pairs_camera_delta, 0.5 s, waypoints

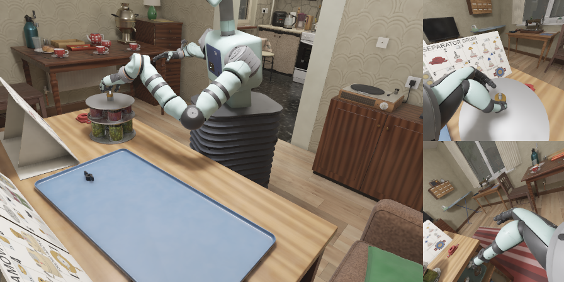R -292 -469 1710, -48 61 -63, -86 -19 47, 81, tips 13 -10 103, 18 89 104, 3 90 105. L -420 -209 1218, -36 42 83, 88 -15 45, 23, tips 13 -14 105, 13 -65 106, 5 -36 62. Base. Camera 607, 8 -89 -45

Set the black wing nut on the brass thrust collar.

R: position x=+0 y=+0 z=+0 rotation rx=+0.1 ry=+0.0 rz=+0.1 | L: position x=+8 y=+30 z=-87 rotation rx=-7.8 ry=-3.1 rz=-7.4 grip=+1 thumb thumb_x=+0 thumb_y=+0 thumb_z=+0 index index_x=+0 index_y=+1 index_z=+0 middle middle_x=+0 middle_y=+0 middle_z=+0 | base forward=+0 left=+0 turn_left=+0.0
